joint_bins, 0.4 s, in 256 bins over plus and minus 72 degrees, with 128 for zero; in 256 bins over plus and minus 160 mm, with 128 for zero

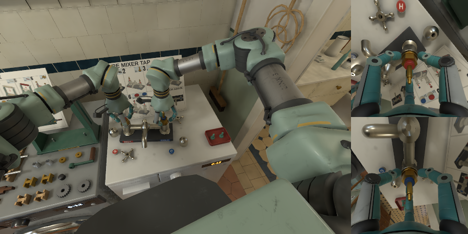R joints 97 28 -115 94 -108 81 -89, 525 -146 967, 1 0 -100, 63 -77 0, 42, tips 0 -29 147, 25 15 146, -25 14 147. L joints 84 8 -92 65 -127 102 87, 585 23 967, 0 0 -100, 47 88 0, 42, tips 0 29 146, 25 -15 146, -25 -15 147. Torso joints 450. Base. Head -22 49. Camera 100 -31 1483, 61 -25 -75, -38 -93 0

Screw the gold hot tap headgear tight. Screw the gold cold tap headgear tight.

128 128 128 128 128 128 129 51 128 136 128 124 125 128 134 125 128 128 128 128 128 128 128 126 53 128 122 128 123 130 129 132 131 128 128 128 128 128 128 128
